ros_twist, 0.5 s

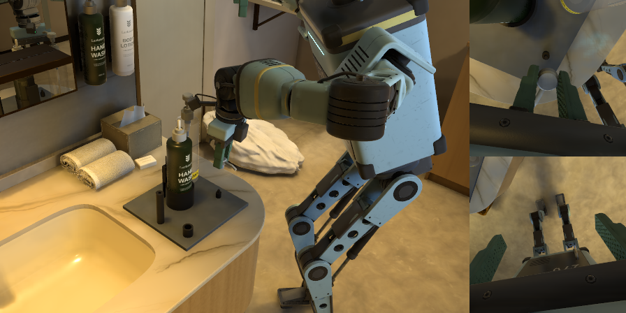R 362 -46 399, 0 0 -100, 0 -100 0, 110. L 424 267 122, 10 -6 -99, -53 -85 0, 23. Camera 530 1207 755, -12 -83 -55, -99 11 6

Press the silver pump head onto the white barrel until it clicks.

right_twist: {linear: {x: 0.000, y: 0.000, z: 0.000}, angular: {x: 0.00, y: 0.00, z: 0.00}}
right_gripper: {position: 0.110}
left_twist: {linear: {x: 0.007, y: 0.001, z: 0.218}, angular: {x: -0.01, y: -0.01, z: -0.06}}
left_gripper: {position: 0.000}
